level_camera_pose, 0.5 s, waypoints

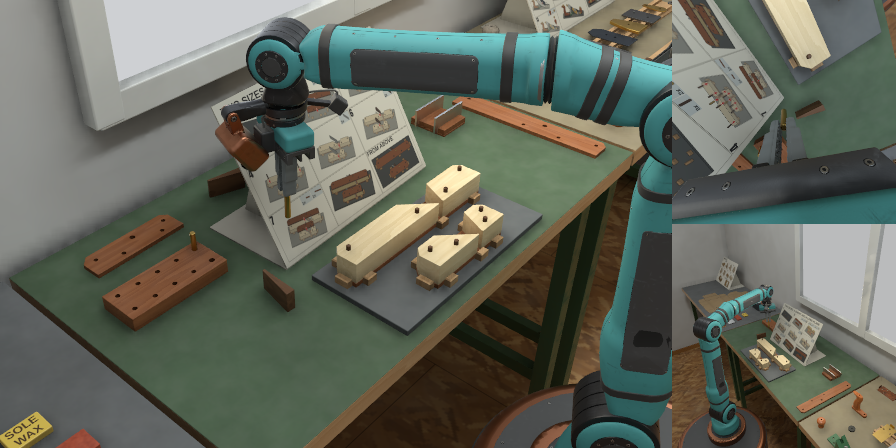R -83 705 1056, -1 100 0, 48 0 -88, 9. Base. Camera 1730, 0 60 80, 100 1 0
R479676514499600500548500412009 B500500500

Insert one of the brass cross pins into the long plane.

R521675541500600500548500412000
